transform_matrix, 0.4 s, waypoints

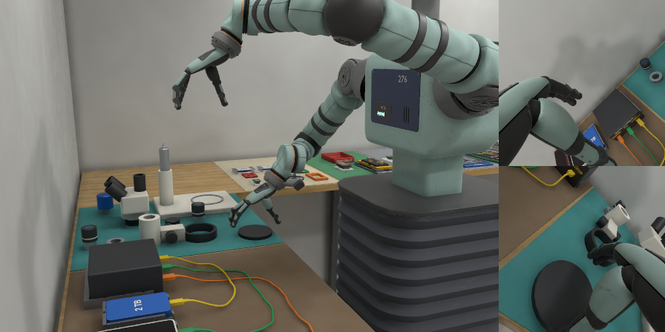R 351 -199 28, 3 -1 -100, 100 -8 3, 81, tips 12 -23 96, 18 101 97, 3 102 98. L 521 -42 374, 0 0 -100, -100 0 0, 81, tips 13 10 103, 18 -89 104, 3 -90 105. Base. Camera 715 922 464, -29 -93 -23, -95 30 -1
right matrix: 0.078 0.997 0.026 0.351 0.997 -0.078 -0.006 -0.199 -0.004 0.027 -1.000 0.028; gripper: 0.081; thumb: 0.012 -0.023 0.096; index: 0.018 0.101 0.097; middle: 0.003 0.102 0.098
left matrix: 0.001 -1.000 -0.004 0.521 -1.000 -0.001 0.000 -0.042 0.000 0.004 -1.000 0.374; gripper: 0.081; thumb: 0.013 0.010 0.103; index: 0.018 -0.089 0.104; middle: 0.003 -0.090 0.105
base: 0.000 0.000 0.000

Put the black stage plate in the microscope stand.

right matrix: 0.079 0.997 0.026 0.352 0.997 -0.079 -0.006 -0.199 -0.004 0.027 -1.000 0.010; thumb: 0.013 -0.022 0.096; index: 0.018 0.100 0.097
